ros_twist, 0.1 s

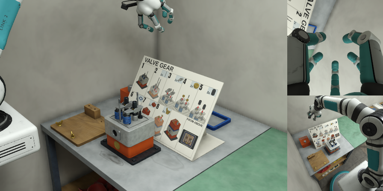R 799 89 427, 63 7 -77, 72 -42 55, 64, tips 0 -43 147, 37 -12 147, 23 30 147, -22 31 146, -36 -12 147. Base. Camera -161 -920 755, 59 69 -42, 75 -66 -1

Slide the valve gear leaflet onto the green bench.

twist: {linear: {x: -0.008, y: 0.015, z: -0.080}, angular: {x: -0.46, y: 0.80, z: 0.49}}
gripper: {position: 0.059}
thumb: {thumb_x: 0.000, thumb_y: 0.000, thumb_z: 0.000}
index: {index_x: 0.055, index_y: -0.020, index_z: 0.024}
middle: {middle_x: 0.035, middle_y: 0.059, middle_z: 0.024}
ring: {ring_x: -0.035, ring_y: 0.043, ring_z: 0.024}
little: {little_x: -0.056, little_y: -0.022, little_z: 0.024}
cmd_vel: {linear: {x: 0.000, y: 0.000}, angular: {z: 0.00}}
